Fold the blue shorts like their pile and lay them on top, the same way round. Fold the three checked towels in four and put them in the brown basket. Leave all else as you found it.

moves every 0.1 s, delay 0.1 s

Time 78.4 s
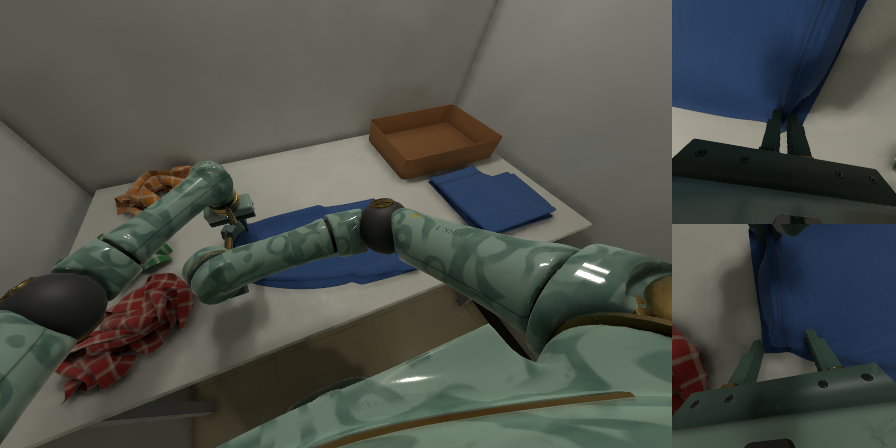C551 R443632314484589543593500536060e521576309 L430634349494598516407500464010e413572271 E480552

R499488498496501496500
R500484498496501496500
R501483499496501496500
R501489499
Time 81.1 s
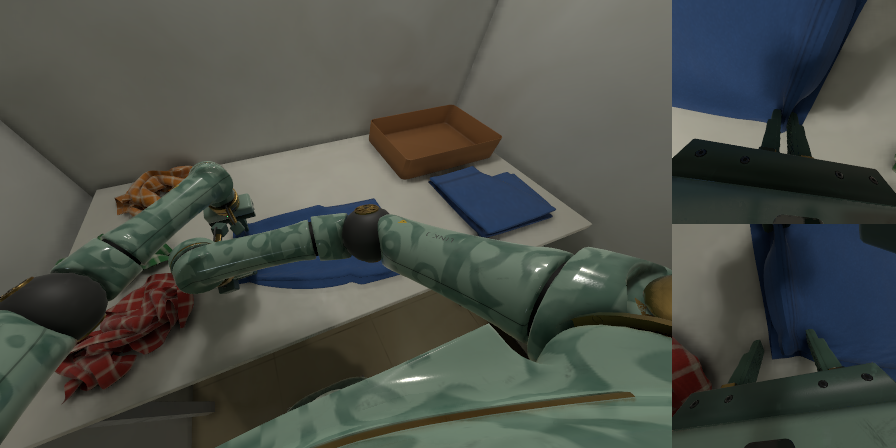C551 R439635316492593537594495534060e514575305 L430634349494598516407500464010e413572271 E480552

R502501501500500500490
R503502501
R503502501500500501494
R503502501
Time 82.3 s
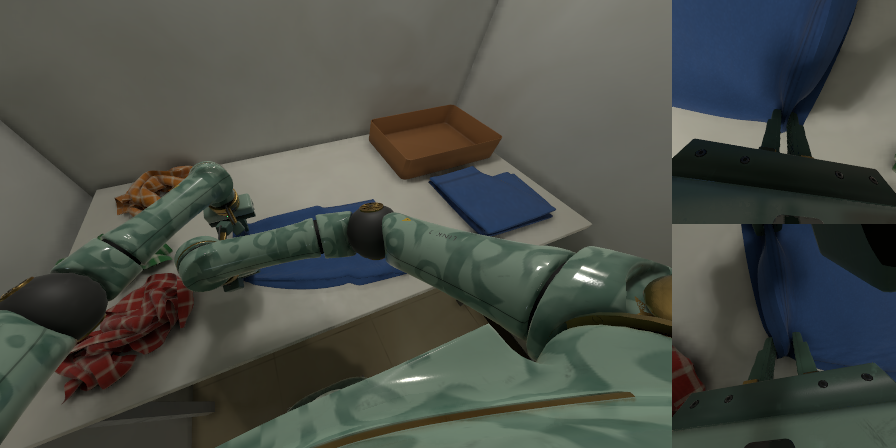C551 R441635317492592538594494534019e516575306 L430634349494598516407500464010e413572271 E480552

R503503500500500500493
R503503501
R503503500499500500495
R504502501499501500500
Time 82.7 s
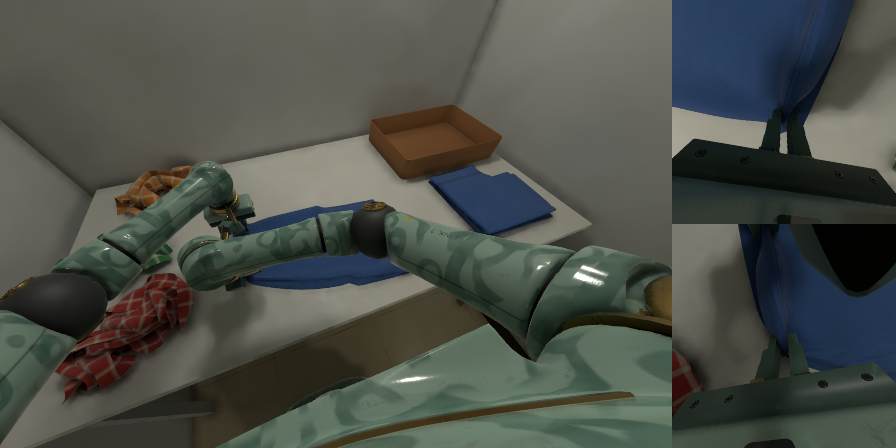C551 R442635317492592538594494534009e518576307 L430634349494598516407500464010e413572271 E480552

hold
R503503501
R503503500
hold
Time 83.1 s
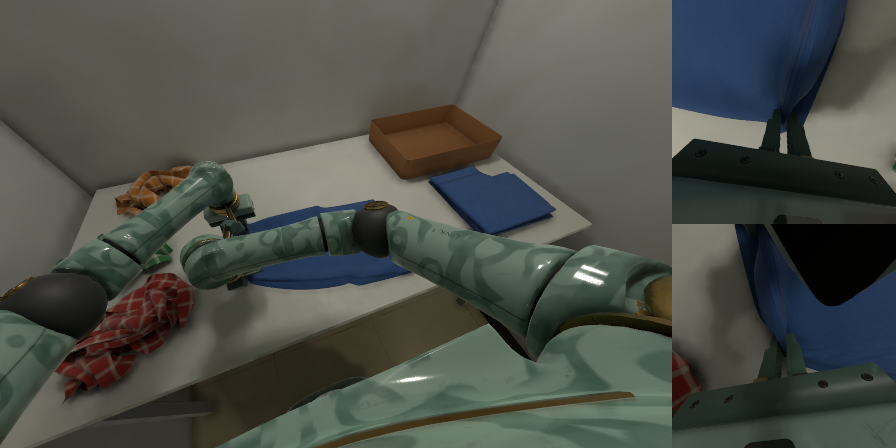C551 R443635317492592537594495534009e519576308 L430634349494598516407500464010e413572271 E480552

R502503500
hold
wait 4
R507496502500500501500 L505494502501500500500
R512490504501499502500 L510489504
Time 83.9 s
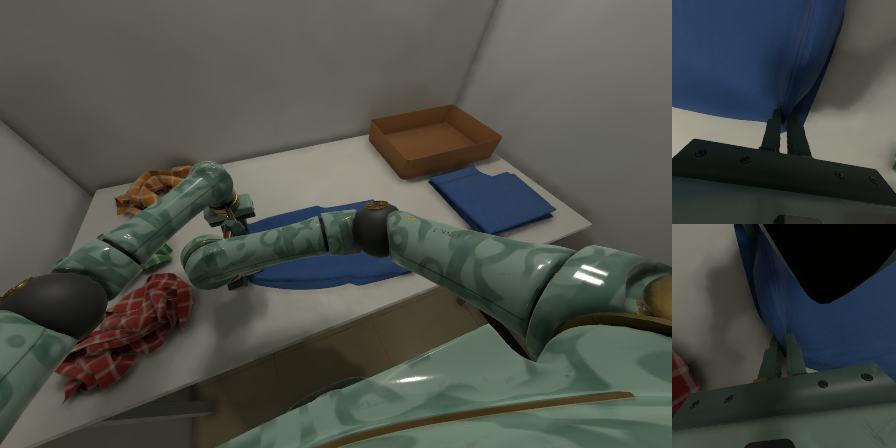C551 R444635317492592537594495534009e519576308 L430634349494598516407500464010e413572271 E480552

R514486506502499502500 L514486505502500500500
R514484506502499503500 L514486504502500499500
R514482505502499503500 L514485505502500499500
R515482506502499503500 L516484506502500499500
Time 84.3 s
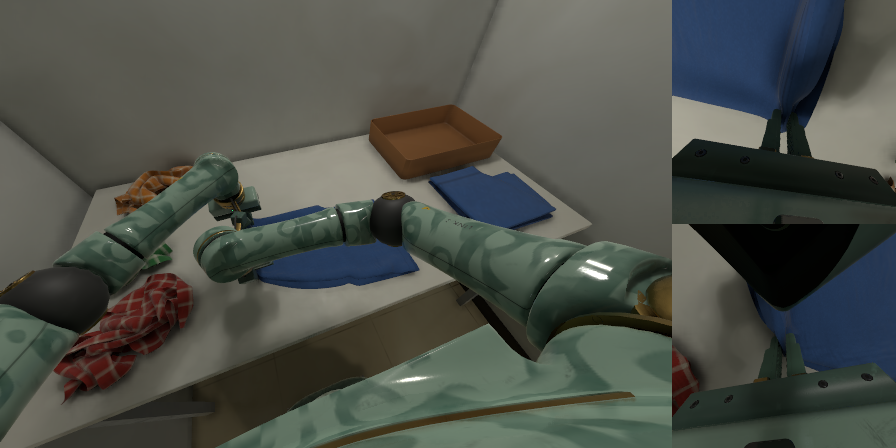C551 R449629320487591539593498535008e526575313 L436628351495598519407502464010e414570273 E480552

R517481507501499503500 L518482506502501499500
R519480507501499503500 L519482506502501499500
R520478507501499503500 L521481507503501498500
R521477508501499503500 L522479508503501498500
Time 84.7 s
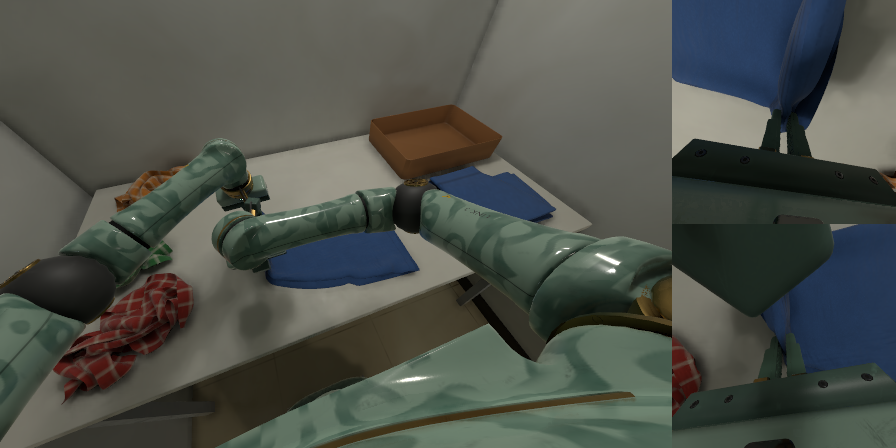C551 R457620323482589541593502537008e535572318 L443621354497597522406505465010e417567275 E480552

R523477509501499502500 L523477508504501499500
R524477509500499503500 L524477508504501499500
R524476509500498503500 L525476508504501498500
R524476509501498503500 L525477508503500498500
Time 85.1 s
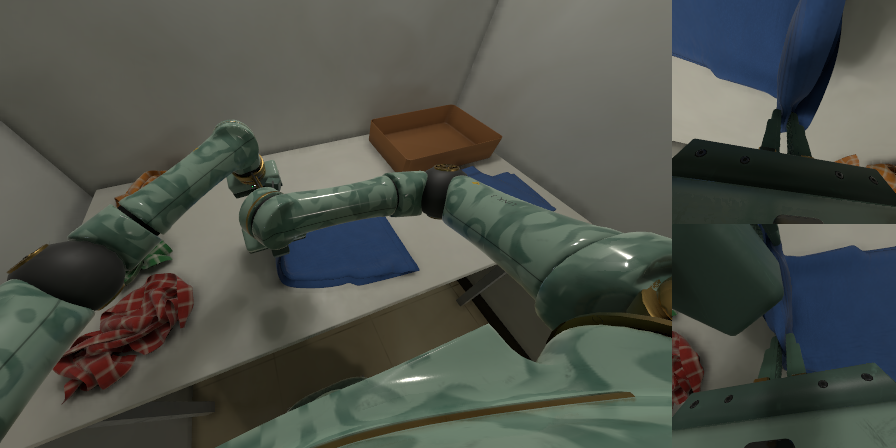C551 R466610327477588541592506539008e547568323 L453611358499596527406508467010e421564278 E480552

R524476509501499503500 L525477509503500498500
R524476509501499503500 L525477509503501498500
R524478509501498503500 L525477509504501499500
R523479509501498503500 L525478508504501499500
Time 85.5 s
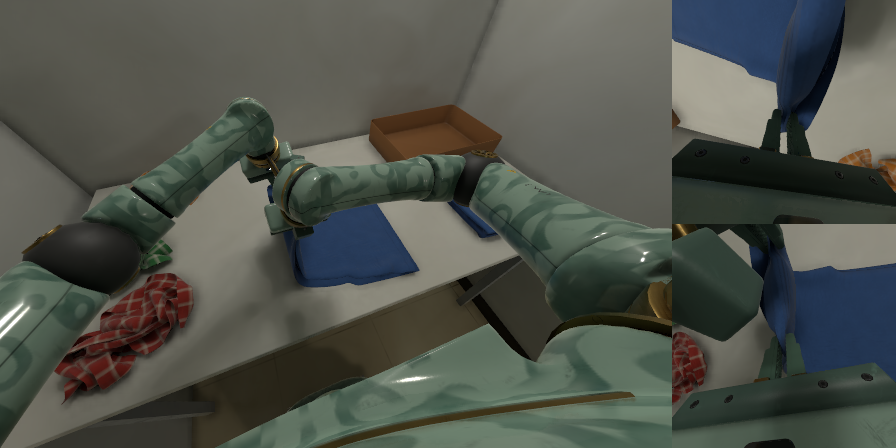C551 R477600331471586542591510541008e560563326 L464601362502595532406513468010e427559282 E480552

R522480508501499503500 L523479507503501498500
R521481508501499503500 L521480507503501498500
R520483507501499503500 L520481507503501499500
R519484507500499502500 L520482506503500499500
